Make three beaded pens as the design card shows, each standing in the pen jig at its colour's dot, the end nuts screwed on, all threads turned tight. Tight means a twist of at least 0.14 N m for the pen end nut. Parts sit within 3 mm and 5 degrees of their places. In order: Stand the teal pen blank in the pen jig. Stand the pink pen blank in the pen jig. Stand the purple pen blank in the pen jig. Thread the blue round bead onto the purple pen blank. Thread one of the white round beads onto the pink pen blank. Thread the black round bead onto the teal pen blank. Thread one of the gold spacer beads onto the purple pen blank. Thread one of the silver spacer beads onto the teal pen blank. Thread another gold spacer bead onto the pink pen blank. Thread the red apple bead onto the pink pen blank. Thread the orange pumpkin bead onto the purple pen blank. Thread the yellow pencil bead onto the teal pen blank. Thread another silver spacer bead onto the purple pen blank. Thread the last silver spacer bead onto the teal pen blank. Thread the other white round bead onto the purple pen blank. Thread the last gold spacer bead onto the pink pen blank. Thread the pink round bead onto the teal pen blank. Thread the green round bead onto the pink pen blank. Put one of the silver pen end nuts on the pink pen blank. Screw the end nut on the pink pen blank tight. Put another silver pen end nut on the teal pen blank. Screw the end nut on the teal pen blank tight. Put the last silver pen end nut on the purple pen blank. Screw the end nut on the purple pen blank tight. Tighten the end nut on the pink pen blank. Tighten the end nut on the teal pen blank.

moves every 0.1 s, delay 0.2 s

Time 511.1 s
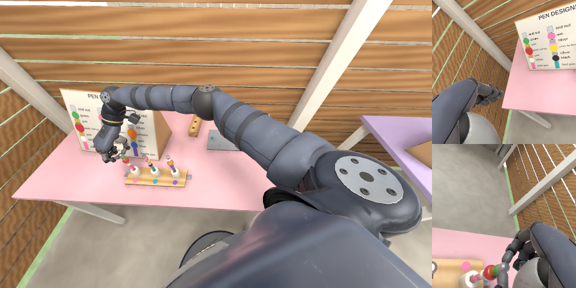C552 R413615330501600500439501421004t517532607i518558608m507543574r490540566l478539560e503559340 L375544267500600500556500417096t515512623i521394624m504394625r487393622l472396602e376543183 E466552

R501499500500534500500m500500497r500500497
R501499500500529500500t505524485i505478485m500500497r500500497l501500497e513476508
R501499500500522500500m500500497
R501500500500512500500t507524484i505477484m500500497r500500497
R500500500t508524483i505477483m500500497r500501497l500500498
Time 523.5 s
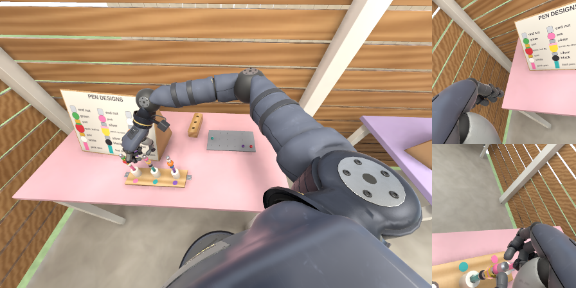C552 R435616329500600500429500429009t518530606i518564608m506543574r490540566l478539559e528555351 L375545267500600500556500417096t515512623i521394624m504394625r487393622l472396602e376543183 E466552

hold
Rt500503500i500497500
R500500499t500505500i501495500
hold
Ri501495500
Rt500498500i500499500
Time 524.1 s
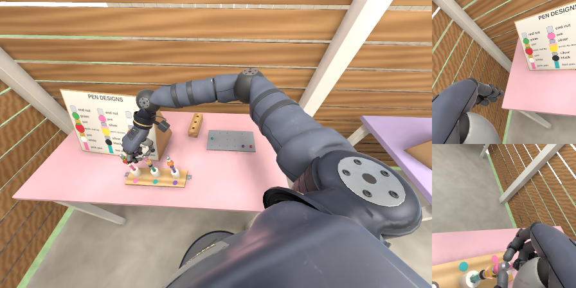C552 R435616329500600500429500429004t518533606i518561608m506543574r490540566l478539559e528555351 L375545267500600500556500417096t515512623i521394624m504394625r487393622l472396602e376543183 E466552

Rt501505496i501492496m500500499r500500499
Rt502515491i503485490m500500497r500500497l501500498
Rt503523485i505479484
Ri505480485m500500497r500500497l501501497
Rt503524485i505478485m500500497r500500497
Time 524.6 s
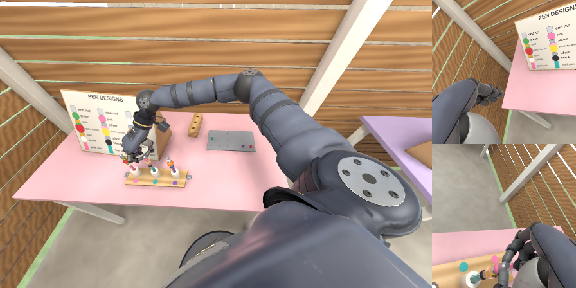C552 R435616329500600500429500429001t518535605i518558607m506544571r490540563l479539557e528555351 L375545267500600500556500417096t515512623i521394624m504394625r487393622l472396602e376543183 E466552

R500500500500501500500m500500497l501500498
R501500500500507500500t503523485m500500497r500500497l500500498e503495501
R501500500500515500500t503523484i505477483m500500497l500500498 Le500500500
R501501500500525500500e512482504
R501501500500531499500m500500497r500501497l500501498
R501501500500533500500
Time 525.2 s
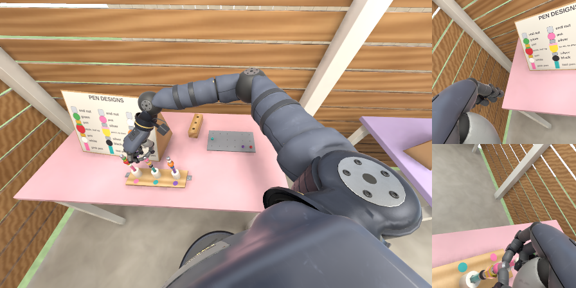C552 R435616329500600500419500441001t517535606i519558608m507544567r490540559l479540554e531552352 L375545267500600500556500417096t515512623i521394624m504394625r487393622l472396602e376544183 E466552

R500501500500531500500
R501501499500527500500m500501498r500501499l500501498e498483498
R500501499500523499500
R500501500500517499500
Rt508523484m500501499r499501499
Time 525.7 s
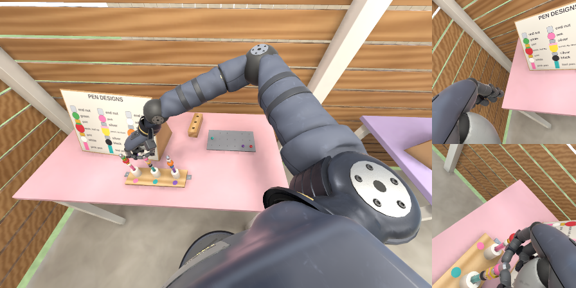C552 R436616329500600500401500487001t514535606i519558608m507544564r490541557l478541552e533541352 L375545267500600500556500417096t515512623i521394624m504394625r487393622l472396602e376543183 E466552

hold
R500501501500501500500
hold
Rt510524483r500501500
R500501500500503499500
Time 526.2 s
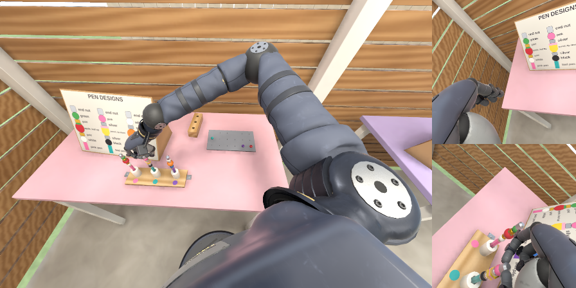C552 R435616329500600500400500502002t513535606i519558608m507545562r490542556l478542551e532540352 L375545267500600500556500417096t515512623i521394624m504394625r487393622l472396602e376543183 E466552

R500500500500509499500
R500501500500515499500
R500501500500521499500
R500501500500522500500
R500500499501518500500
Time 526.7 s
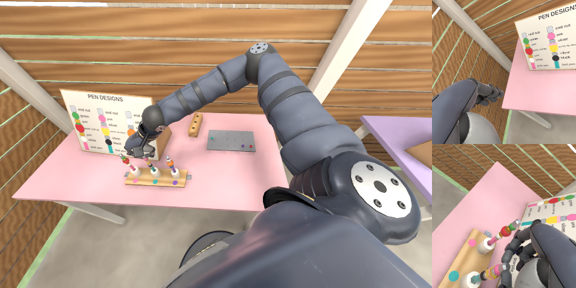C552 R436616329500600499401500513002t513535606i519558608m507545562r490543556l478542551e532541351 L375545267500600500556500417096t515512623i521394624m504394625r487393622l472396602e376543183 E466552

R500500499501512500500
hold
hold
hold
Rt511524483i504479484
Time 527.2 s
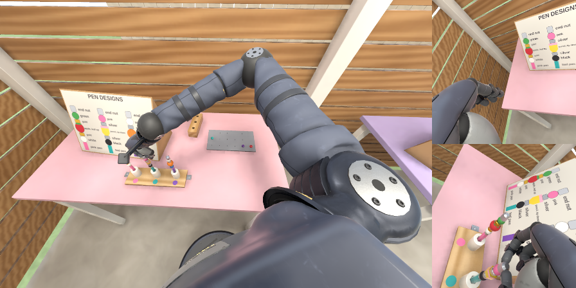C552 R436616329499600500408500539001t513535606i519557608m507545562r490543556l478542551e530543351 L375545267500600500556500417096t515512623i521394624m504394625r487393622l472396602e376543183 E466552

hold
hold
hold
hold
Rt507515492i502487492
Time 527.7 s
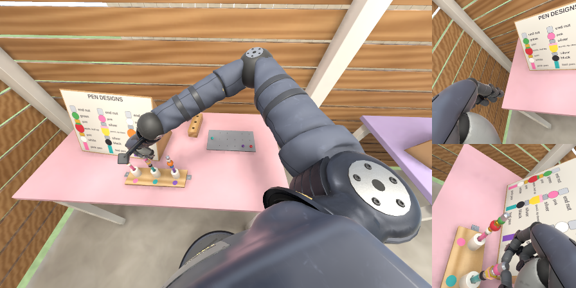C552 R436616329500600500408500539001t513535606i519557608m507545562r490543556l478542551e530543351 L375545267500600500556500417096t515512623i521394624m504394625r487393622l472396602e376543183 E466552

Rt501501499i500498499
Rt500499500i500501500
Rt500497500i500503500
Rt501496500i500504500
Rt502495500i499506500m500499502r500499502l500499501
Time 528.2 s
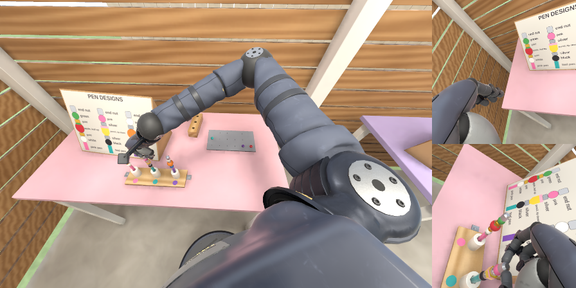C552 R436616329500600500408500539002t512535606i519558608m507545562r490543556l478542551e530543351 L375545267500600500556500417096t515512623i521394624m504394625r487393622l472396602e376543183 E466552

Rt504496500m500498507r500497503l500498504
Rt504498500i499502500m500498507r500498506l501497504
Rt503500500m500499507r500500504l501499505
Rm500500505r500500503
R500500500m500500504r500500502l500500502
